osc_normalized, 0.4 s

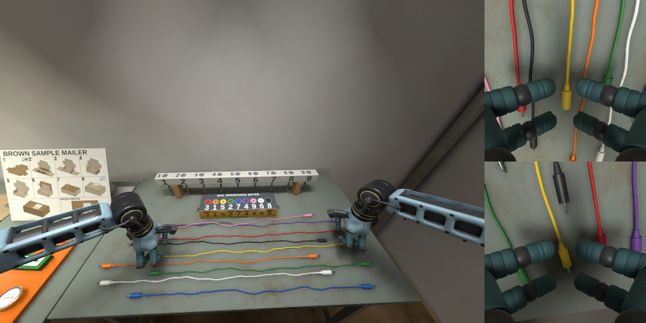R 432 -370 842, 0 4 -100, 98 -22 0, 16, tips 19 -16 109, 19 16 109, -19 16 109, -19 -16 109. L 408 263 839, 0 -4 -100, -100 -6 0, 16, tips 19 16 109, 19 -16 109, -19 -16 109, -19 16 109. Base. Camera 141 -3 1393, 81 -3 -59, -3 -100 0

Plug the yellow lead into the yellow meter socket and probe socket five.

[-0.019, 0.000, -0.052, 0.013, 0.004, 0.234, 0.71, 0.000, 0.000, 0.000, 0.000, 0.000, 0.000, 0.000, 0.000, 0.000, 0.000, 0.000, 0.000, -0.006, -0.001, -0.039, -0.004, 0.007, -0.023, 0.71, 0.000, 0.000, 0.000, 0.000, 0.000, 0.000, 0.000, 0.000, 0.000, 0.000, 0.000, 0.000, 0.000, 0.000, 0.000]
